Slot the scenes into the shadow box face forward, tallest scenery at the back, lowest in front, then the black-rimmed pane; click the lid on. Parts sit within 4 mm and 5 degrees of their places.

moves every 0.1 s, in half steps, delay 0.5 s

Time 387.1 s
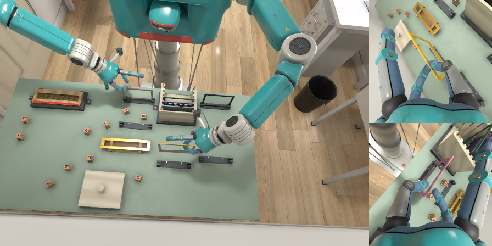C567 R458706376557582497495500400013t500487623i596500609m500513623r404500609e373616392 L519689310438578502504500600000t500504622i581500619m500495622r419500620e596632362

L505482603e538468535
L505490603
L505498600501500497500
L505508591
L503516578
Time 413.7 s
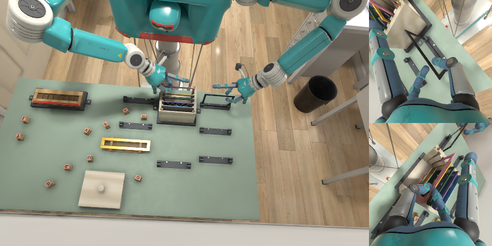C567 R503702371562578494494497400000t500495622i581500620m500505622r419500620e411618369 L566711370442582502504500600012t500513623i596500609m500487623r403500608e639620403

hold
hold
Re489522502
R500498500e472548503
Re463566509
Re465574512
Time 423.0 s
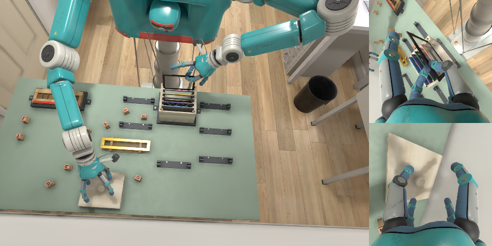C567 R441717276516582444448459425085t500455629i554500627m500553628r446500627e410665374 L520687376440580503504500600000t500504622i576500622m500495622r424500622e614606377

Rt500508496i493500498m500494498r507500498
Rt500507496i495500498m500496498
Ri496500498m500496498r504500498
Ri496500498m500496498r504500498
Ri497500498m500496498r504500498
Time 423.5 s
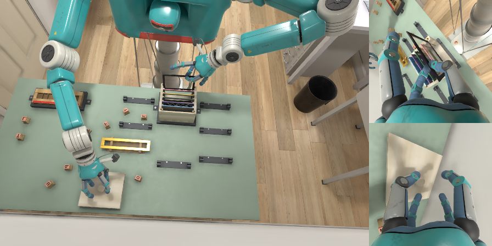C567 R441717276516582444448459425057t500465628i536500627m500535628r464500628e410665374 L520687376440580503504500600000t500504622i576500622m500495622r424500622e614606377

R499504503t500502500i496500498m500495498r504500498 L501508502499500503500
R497516502498502501500i497500499r503500499 L506528501500500504500
R494528501 L508544502501500506500
R496534500500502500500m500499500 L504550502
R497532502 L499548503
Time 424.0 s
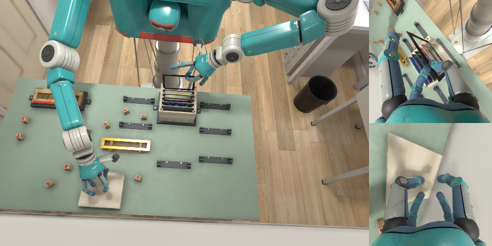C567 R441717276516582444448459425038t500475623i526500624m500527624r474500624e410665374 L520687376440580503504500600000t500504622i576500622m500495622r424500622e614606377

R498524501499502498500 L498544501
R499516503 L499536503
R499510503 L501526502
R499506503 L499516503
hold
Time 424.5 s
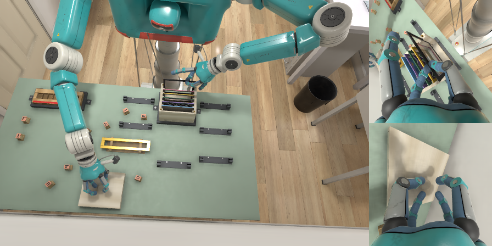C567 R440724276515582444447459426033t500477623i523500623m500523623r476500623e412668375 L521698376437577503504500600000t500504622i576500622m500495622r424500622e616615375

R498506501 L500500500
Rt500498501
hold
hold
Rt500497501
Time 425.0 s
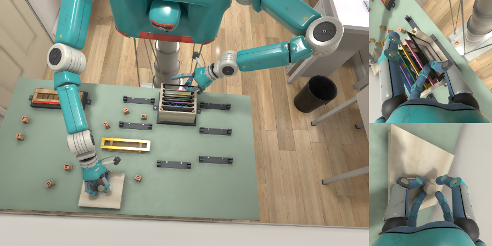C567 R440727276515581443446459427032t500478623i523500623m500523623r477500623e414669375 L521706377437578503504500600000t500504622i576500622m500495622r424500622e616625373

hold
L499498498
Rt500497502r499500501
Rt500496502
Rr498500501
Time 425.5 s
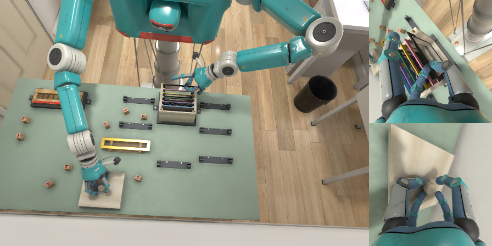C567 R440727276515581443446459427032t500478622i523500623m500523623r477500623e415669375 L521706377437577503504500600000t500504622i576500622m500495622r424500622e616625373

hold
hold
Rt500502501i496500500m500496500r503500500
Rt500510501i489500500m500489500r511500500
Rt500508497i488500495m500487495r513500495
Rt500515491i477500486m500477486r524500486
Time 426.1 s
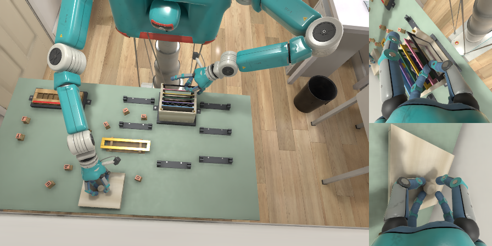C567 R440727276515581443446459427032t500478623i523500623m500523623r478500623e415669375 L521706376437578503504500600000t500504622i576500622m500495622r424500622e616625373

Rt500519486i472500479m500470477r530500478
Rt500516490i477500485m500474483r525500484
Rt500511494i483500490m500480488r518500489
Rm500480489r518500490
hold
hold
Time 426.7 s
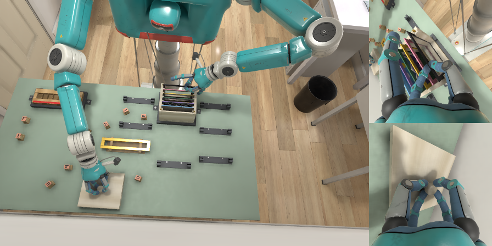C567 R440728276515581444446459426019t500485621i516500621m500517622r484500622e415669375 L521706376437578503504500600000t500504622i576500622m500495622r424500622e616625373

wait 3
R499482503 L499496503t500487492m500520486
R502464503 Lt500497498m500505497
R509442511e463484502 L500492504t500501500m500499500
R517428524 L501486506t500502500m500498500
R532426544i481500490m500478487r520500489 L502476503t500503499m500497499e499472503
R545432557t500513492i478500487m500475484r523500486 L507468500t500505499i503500499m500495499r497500499
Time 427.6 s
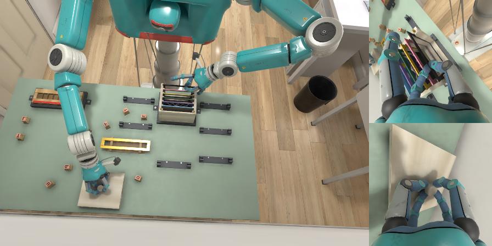C567 R440728276515581444446459427018t500485621i516500621m500517622r485500621e415669375 L521706376437578503504500600000t500504622i576500622m500495622r424500622e616625373

R547446558t500516491i476500485m500473482r525500483 L523470495t500514501i511500494m500486500r489500494
R544458553500498500500t500517490i475500483m500471480r527500482 L538474489501502502500t500522501i512500493m500478501r486500491
R539464549 L542474484500504504500t500521501i511500493m500476501r487500491e505436527
R531472539t500516490 L536480482499502506500t500516500i510500493r490500492e524472532
R524482532 L529486487500504507500t500509500i509500493r493500495e543516535
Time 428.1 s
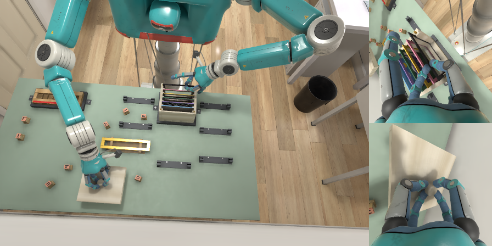C567 R444714281515581443446459427018t500485621i516500621m500517622r485500621e405666376 L521703377437577503504500600002t500507622i576500622m500492623r424500622e616622374

R523484526 L529488489503506508500e555540539
R521484527 L530488491504506510500m500498500r497500498e551546541
R521484527 L530490491501506509500
R524484532 L533490489500508512500i501500499
R540476550500498500500 L551488480502512518500
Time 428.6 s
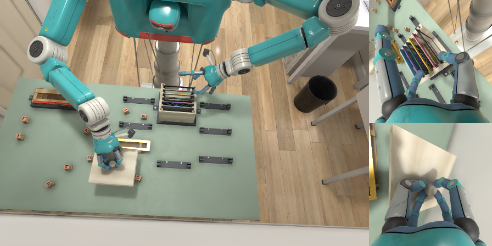C567 R455703294515581443446459426018t500486621i515500621m500517622r485500621e400667379 L530697373435576504506500600051t500532623i590500614m500468623r409500613e619609380

R558470570 L569486471503516524500
R566468579 L577486469504516526500
R566470579e523502491 L572490472502512522500
R563474579502498499500 L555498478501508513500
R564478580i475501484r527501481 L538502486499506506500
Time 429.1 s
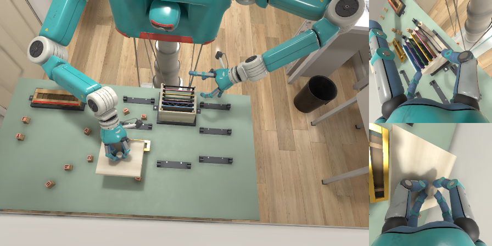C567 R461700302515581443446459426018t500486621i515500621m500517622r485500621e399667379 L538694370429570509511499599059t500536623i596500609m500464623r404500609e632619391

R565480582 L522506494499502503500
R567482581500498500500 L511506498
R567484581 L504504500
R566486579e562504490 L500502500
R565492582e566504492
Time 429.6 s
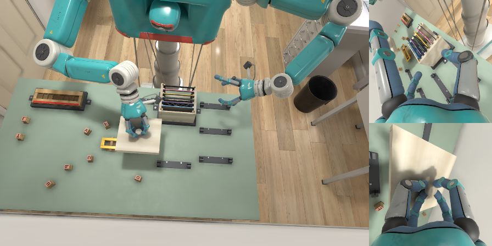C567 R479692324516581444447459425018t500486621i515500621m500517622r485500621e407669377 L557692362419555520523500597059t500536623i595500610m500464623r404500609e639628402

R564496580e571504496
R561502575e563490492
R553508566i476501484r527501481e553474486 L501498502
R538514550e537472487
R524516532i476501484r527501481e523478491
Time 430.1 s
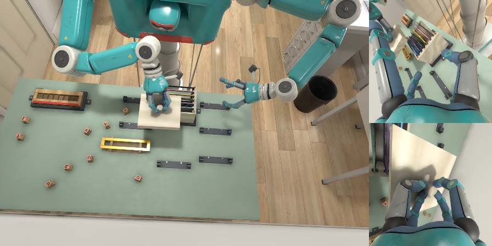C567 R497689346517581444448459425018t500486621i515500621m500517622r485500621e423671375 L560694361418554520524500597059t500536623i595500610m500464623r404500609e639628401

R513514518i476501484r527501481e510484494
R505510509i476501484r527501481e502490496
R502506503i476501484r527501481e499496498
Ri476501484r527501481
R500498500i476501484r527501481
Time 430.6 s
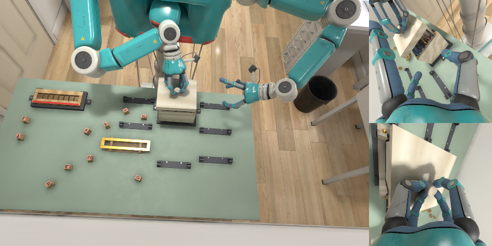C567 R511691363517581444448459425018t500486621i515500621m500517622r485500621e436666372 L560694361418554520524500597059t500536623i595500610m500464623r404500609e639628402

Ri476501485r527501481
Ri476501485m500471479r527501481
Ri476501485r527501481
Ri476501485r527501481
Ri476501485m500471480r527501481
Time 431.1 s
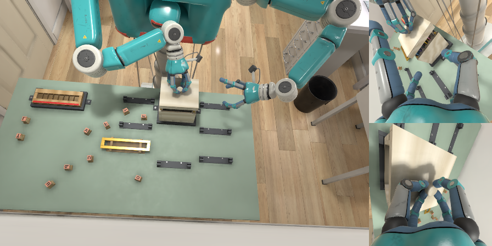C567 R512694364517581444448459425018t500486621i515500621m500517622r485500621e437665372 L560694361418554520524500597059t500536623i595500610m500464623r404500609e639628402

Ri476501485r527501481 L499498503
Ri476501485r527501481
Ri476501485r527501481
Ri476501485r527501481
Ri476502485r527501481
Ri476502485r527501481
R497500502i476502485r527501481
R494502501502500499500i476502485r527501481
R496506500i476502485r527502481
R499510503i476502485r527502481
R499512503i476502485r527502481
R501510502499500498500i476502485r527502481
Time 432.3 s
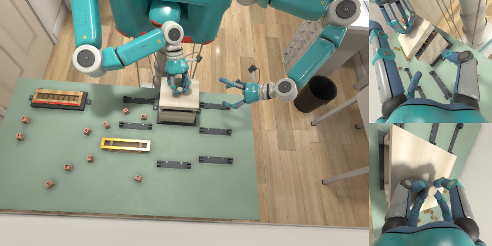C567 R512694364517581444448459425018t500486621i515500621m500516621r485500621e436665372 L560694361418554520524500597059t500536623i595500610m500464623r404500609e639628402

R500510500i476502486r527502481
R499510503i476502486r527502481
R499508503i476502485r527502481
R501506502i476502485r527502481
R500506500i476502485r527502481
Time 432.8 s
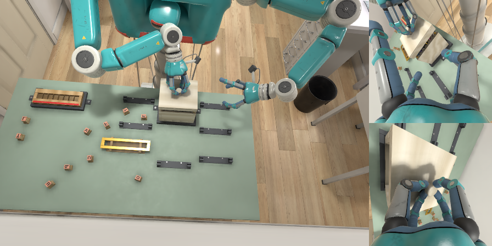C567 R512697364518581445448460425018t500486621i515500621m500516621r485500621e435667372 L560694361418554520524500597059t500536623i595500610m500464623r404500609e639628402

R500506500i476502485r527502481
R500506500i476502484r527502481
R500510500i475502484r527502481
R500514500i475502485r527502482 L501498502
R501518497i475502485r527502482
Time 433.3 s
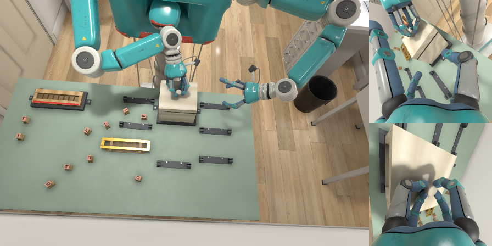C567 R512700364518581444447460425018t500485621i515500621m500516621r485500621e434668373 L560694361418554520524500597059t500536623i595500610m500464623r404500609e639628402

R501520497t500517489i474500482m500472481r526500482
R501524494
R501526494
R501526494
hold
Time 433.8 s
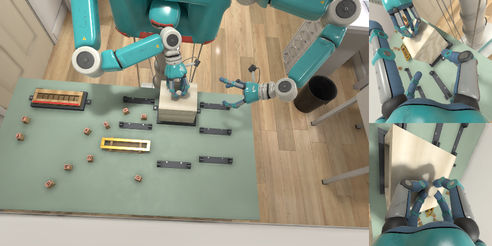C567 R512701364518581444447460425017t500486621i516500621m500516621r485500621e434669373 L560694362418554520524500597059t500536623i595500610m500464623r404500609e639628402

hold
R501518497
R500510500500500500500e497498499
R500504500
R499500503
R499496503
R499494503
R499492503
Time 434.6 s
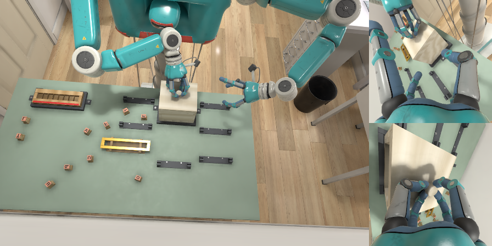C567 R512701364518581444448460425017t500486620i516500621m500516621r485500620e434669373 L560694362418554520524500597059t500536623i595500610m500464623r404500609e639628402

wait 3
R501496502t500509495i486500492m500485492r514500492
R501498502t500499500i499500500m500499500r501500500
Rt500499500i501500500m500501500r499500500
R498496501t500498500i502500500m500502500r497500500
R498496501t500497500i503500500m500503500r496500500
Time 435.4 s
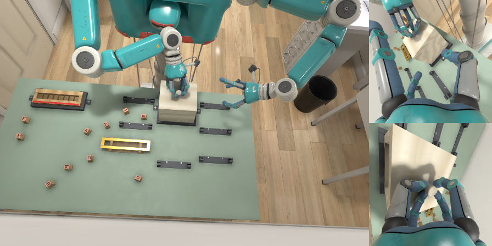C567 R512701364518581444448460425017t500486620i515500621m500516621r485500620e434668373 L560694361418554520524500597059t500536623i595500610m500464623r404500609e639628402

Rt500491501i509500500m500509500r491500501
R498494501t500478502i518500501m500518501r479500502
R499492503t500471501i521500501m500520501r471500501
R499484503t500471500i516500501r471500500 L501494502
R498474504t500475499r474500499 L506490501
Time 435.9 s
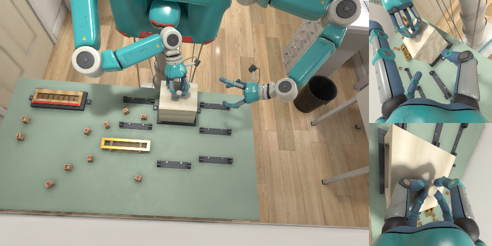C567 R512700364518581444448460425022t500483621i518500622m500519622r483500621e434668373 L560694361418554520524500597059t500536623i595500610m500464623r404500609e639628402

R488454503500498500500t500483499m500504500r481500499 L507482500
R472438501500496500500t500501501r498500501e476454480 L510478501
R447436498502494496500t500511502r509500502e439440477 L513474502
R424440495507488493500t500512502i501500500r512500502e402458490 L516470499
R408450496511484491500t500508501r509500501e376478508 L516468499
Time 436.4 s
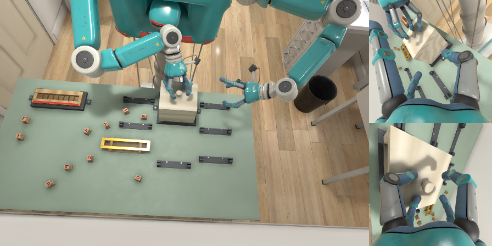C567 R512697364518581444448460425071t500455622i539500623m500539623r457500622e434667372 L560693362418554520524500597059t500536623i595500610m500464623r404500609e640628402

R404462496510482489500 L515468502
R411474496506486491500 L515472502
R423482498506490494500 L513478502
R445490499503494498500 L510484501
R464494499502496499500 L506488501
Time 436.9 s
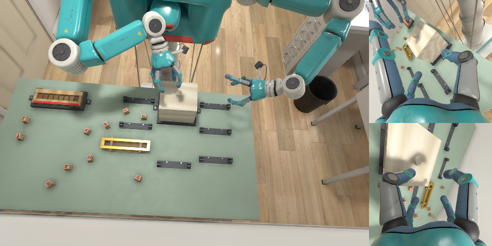C567 R498682363525582449452465420072t500456623i541500623m500541623r455500623e422657369 L564687361418554520524500597059t500536623i595500610m500464623r404500609e641625405

R483496499 L503492501
hold
hold
hold
hold
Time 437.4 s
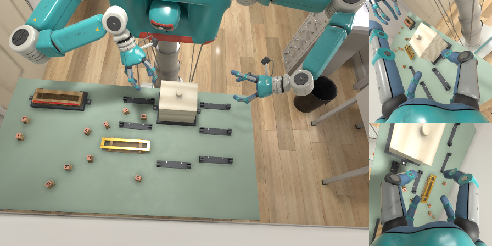C567 R478677362535583457459472413070t500458623i541500623m500541623r458500623e391655379 L567681361418554520524500597059t500536623i595500610m500464623r404500609e641622408

hold
R501500502
hold
hold
hold
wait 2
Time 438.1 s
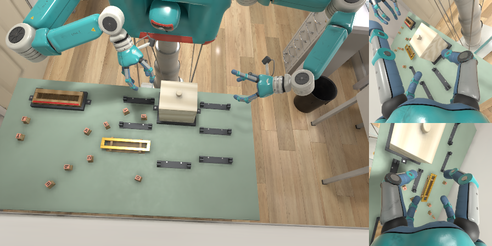C567 R477677362535583457459472413070t500458623i541500623m500541623r458500623e390655379 L567681361418554520524500597059t500536623i595500610m500464623r404500609e641622409

hold
hold
hold
hold
hold
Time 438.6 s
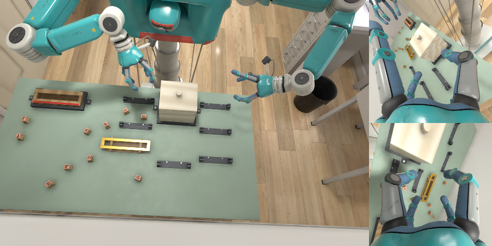C567 R477677362535583457459472413070t500458623i541500623m500541623r458500623e390655379 L567681361418554520524500597059t500536623i595500610m500464623r404500609e641622408

hold
hold
hold
hold
hold
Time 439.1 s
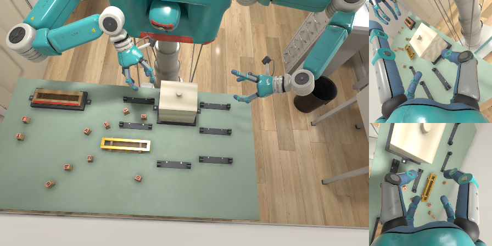C567 R477677362535583457459472413070t500458623i541500623m500541623r458500623e390655379 L567681361418554520524500597059t500536623i595500610m500464623r404500609e641622408

done
